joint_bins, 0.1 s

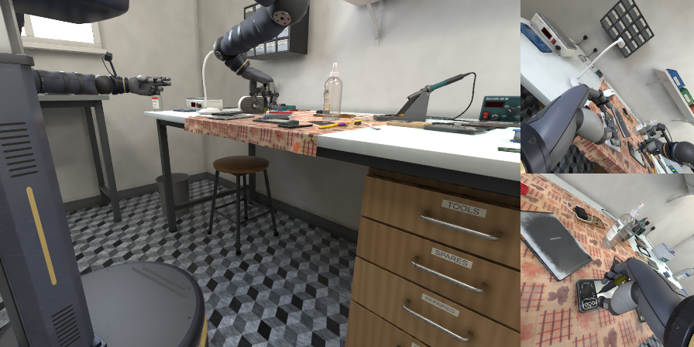R joints 59 31 -87 98 21 -102 116, 548 -188 817, 11 -11 -99, 66 -74 15, 23, tips 15 28 124, 23 66 126, 6 66 126, -10 40 65, -22 40 58. L joints -17 27 7 103 120 -36 -3, 471 229 904, 29 -96 0, -96 -29 0, 35, tips 15 -22 124, 24 -72 125, 6 -72 125, -10 -40 66, -22 -39 59. Torso joints 702. Base. Camera -283 -670 856, 82 49 -29, 52 -86 0

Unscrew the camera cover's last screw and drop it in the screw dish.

126 124 131 122 130 122 133 62 128 128 128 128 128 128 128 128 128 128 128 128 128 128 128 128 128 128 128 128 128 128 92 128 128 128 128 128 128 128 128 128 128 128 128 128 128 128 128 128 128 128
